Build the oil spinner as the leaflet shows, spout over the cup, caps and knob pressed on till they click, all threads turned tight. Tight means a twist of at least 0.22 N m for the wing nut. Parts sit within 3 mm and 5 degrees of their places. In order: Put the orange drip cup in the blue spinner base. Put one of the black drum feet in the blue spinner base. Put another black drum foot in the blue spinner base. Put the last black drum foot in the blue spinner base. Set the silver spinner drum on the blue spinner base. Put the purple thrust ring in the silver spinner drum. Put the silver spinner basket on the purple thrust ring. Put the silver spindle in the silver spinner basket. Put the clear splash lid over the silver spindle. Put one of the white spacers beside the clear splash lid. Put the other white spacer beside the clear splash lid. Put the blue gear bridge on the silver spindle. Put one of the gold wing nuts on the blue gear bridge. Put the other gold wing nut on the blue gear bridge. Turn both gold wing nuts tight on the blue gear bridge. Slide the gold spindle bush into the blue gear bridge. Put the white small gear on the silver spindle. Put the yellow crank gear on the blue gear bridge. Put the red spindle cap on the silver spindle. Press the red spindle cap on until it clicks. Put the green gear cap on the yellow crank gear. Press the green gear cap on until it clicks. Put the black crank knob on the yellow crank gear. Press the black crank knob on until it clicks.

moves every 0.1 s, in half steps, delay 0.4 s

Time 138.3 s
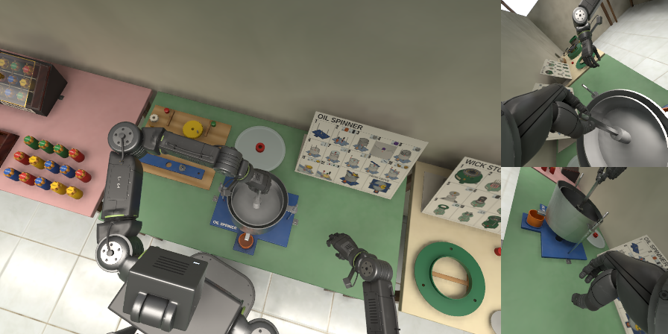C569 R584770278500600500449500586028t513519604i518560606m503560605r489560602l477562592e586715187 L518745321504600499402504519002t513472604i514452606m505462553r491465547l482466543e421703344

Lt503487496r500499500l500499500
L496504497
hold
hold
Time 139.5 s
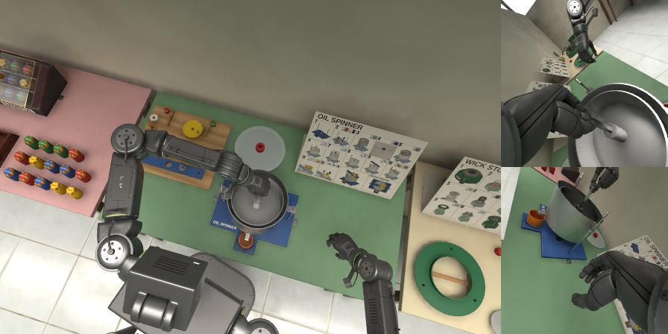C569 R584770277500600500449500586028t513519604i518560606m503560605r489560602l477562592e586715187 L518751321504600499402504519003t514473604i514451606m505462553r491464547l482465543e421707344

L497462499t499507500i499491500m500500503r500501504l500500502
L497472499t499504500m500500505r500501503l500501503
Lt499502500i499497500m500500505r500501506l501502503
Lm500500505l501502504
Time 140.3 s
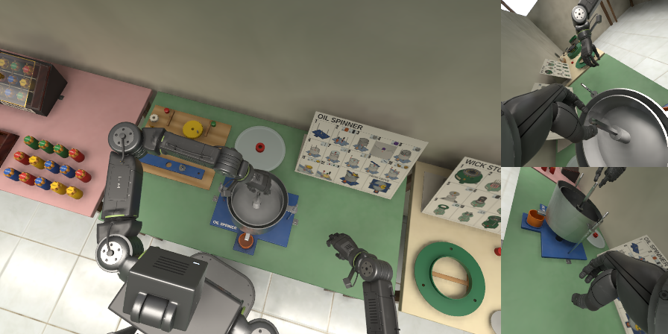C569 R584770277500600500449500586028t513519604i518560606m503560605r489560602l477562592e586715187 L518744321504600499402504519015t513480605i513441606m505463558r492466552l482467546e421703344

Lt499507501i500491501m499500510
Lt499518502i502481501m498491528l500500501
Lt500526499i504475499m498469540
Lt501523497i504480497m499451533
Lt501515497i505487497m501461517
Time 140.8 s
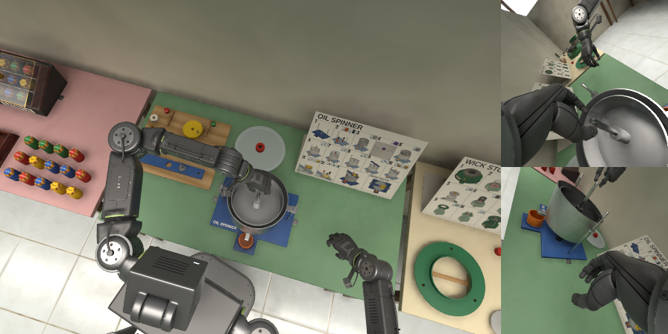C569 R584770277500600500449500586028t513519604i518560606m503560605r489560602l477562592e586715187 L518744321504600499402504519016t513480605i513441606m505463562r492466555l482467549e421703344

Lm502474502
Lm502489499
hold
L498504508500498500500t500495501i500510501m500507500
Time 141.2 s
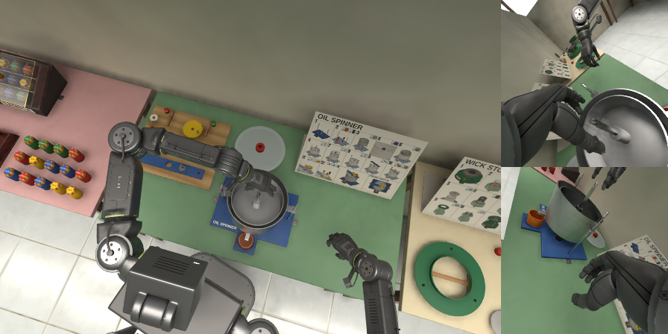C569 R584770277500600500449500586028t513519604i518560606m503560605r489560602l477562592e586715187 L518744321504600499402504519078t513508604i517413605m504421606r492466555l482467550e421703344

L497512524500492500500t500489501i500515501m500512500
L498524551500486500500t500485501i500513501m500512500
L500538580500478500500t500495501i500501500m500501500
L503550601501472502500t500491500i500503500m500503500r500500499l501500499
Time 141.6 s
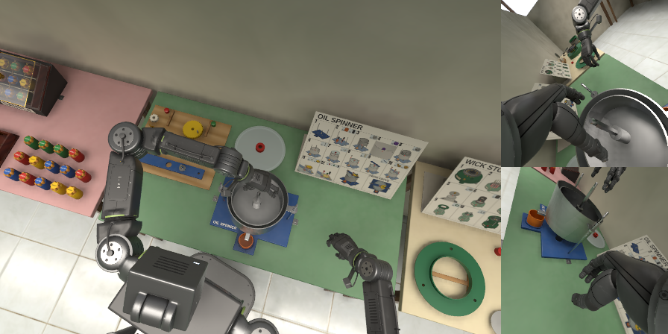C569 R584770277500600500449500586028t513519604i518560606m503560605r489560602l477562592e586715187 L518744321504600499402504519081t513510603i520413605m505412605r492466555l482467550e421703344

L503558614501470502500t499497500i500502500m500504500r500500501l501500500
L505560621501468502500t500496500i500502500m500503500r500501500e508526502
L504562623501468502500t500501500i500501500m500502500r500500501e513528502
L504562623501466502500t500498500i500502500m500501500e522526502
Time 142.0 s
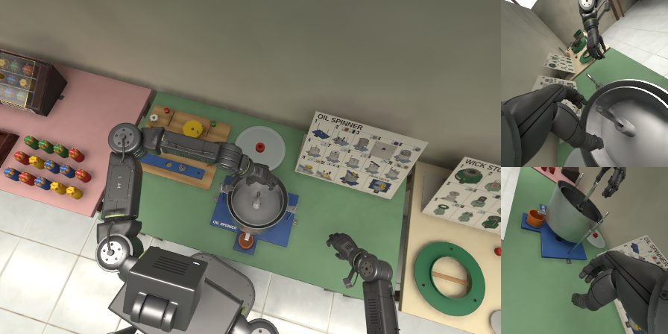C569 R584770277500600500449500586028t513519604i518560606m503560605r489560602l477562592e586715187 L519749331503600499401503509063t513498605i520423605m505422605r492466555l482467550e420706344

L504562623500466500500t500492500i500505500m500504500r500499498l500500499e526530502
L505562625500466500500t500500499i500501500m500501500r500500499l500500501
L503562626501466502500i500499500r500501500
L505562625503466501500t500505500r500500501l500500501
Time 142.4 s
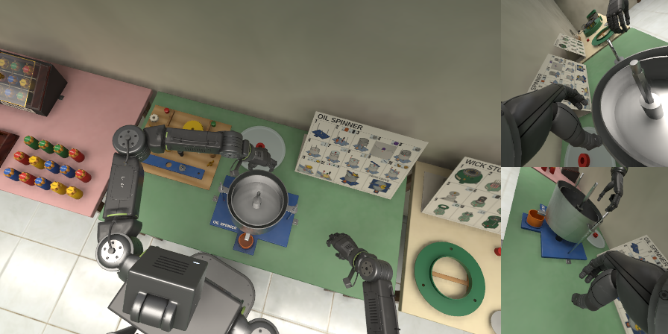C569 R584770278500600500449500586028t513519604i518560606m503560605r489560602l477562592e586715187 L520758348502600499400502494057t513495605i520426605m505425605r492467556l482467550e421709344

L504562623503466501500
L504572612503466501500
L503588597501464502500
L502606570501464502500e563550482
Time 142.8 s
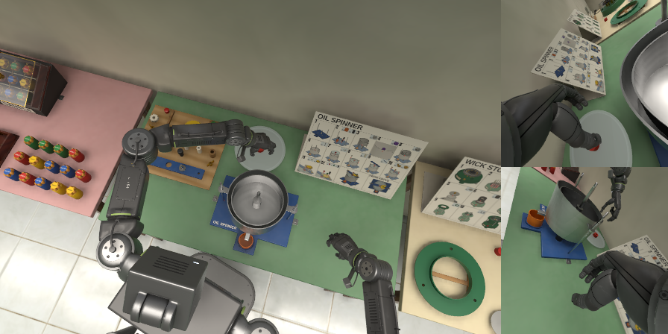C569 R584770278500600500449500586028t513519604i518560606m503560605r489560602l477562592e586715187 L521769370501600499403501474054t513494604i520427605m505427605r492467555l482467550e427716344

L500618541503464501500
L499612519503470501500
L498592505502478499500
L500562500502486499500
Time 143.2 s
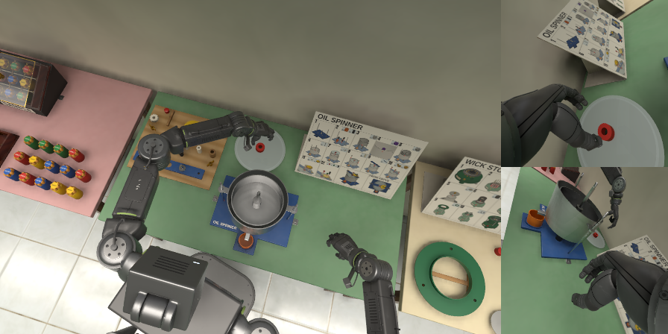C569 R584770278500600500449500586028t513519604i518560606m503560605r489560602l477562592e586715187 L522782387500600499410500456056t513495605i520427605m505427605r492466555l482467550e437723342

L497534499
hold
hold
hold
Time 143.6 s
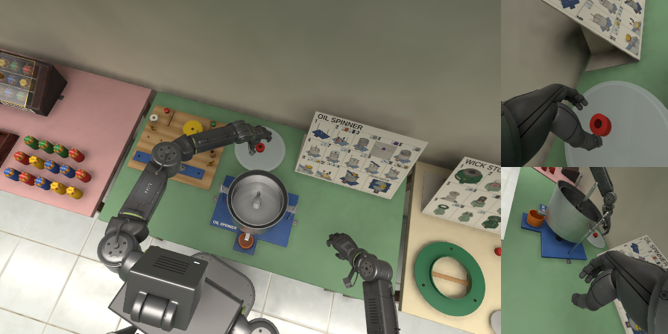C569 R584770277500600500449500586028t513519604i518560606m503560605r489560602l477562592e586715187 L522798389500600499417500444056t513495605i520427605m505427605r492466555l482467550e442731340

hold
L498512496t500496500i500505500m500505500
L496526497
L496530497m500505500
L496526497t500496500i500505500m500505500
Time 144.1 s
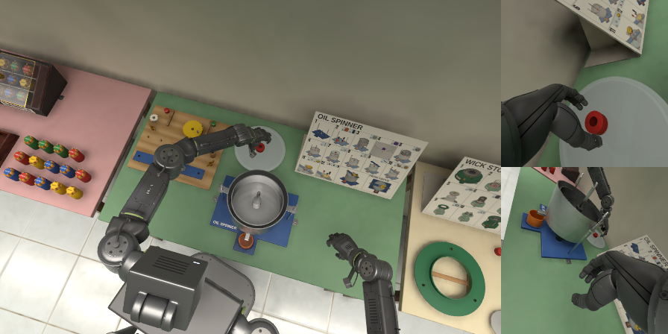C569 R584770277500600500449500586028t513519604i518560606m503560605r489560602l477562592e586715187 L522800390500600500418500443056t513495605i520427605m505427605r492466555l482467550e443732339

Li500505500m500505500
Lt500496500i500505500m500505500
Lt500496500i500505500m500505500
Lt500496500i500505500m500505500
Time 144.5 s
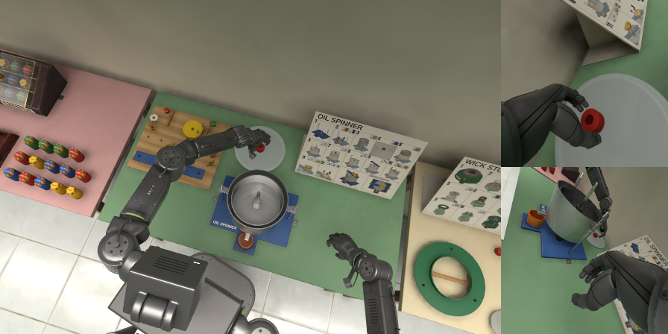C569 R584770278500600500449500586028t513519604i518560606m503560605r489560602l477562592e586715187 L522804389500600500418500443046t513491605i519432605m505432605r492466555l482467550e444734338

Lt500495500i500505500m500505500
Lt500499500i500501500m500501500
Lt500489498i500504499m500504498r500500499l500500499
Lt501479495i499509498m500509497r500500497l500500498
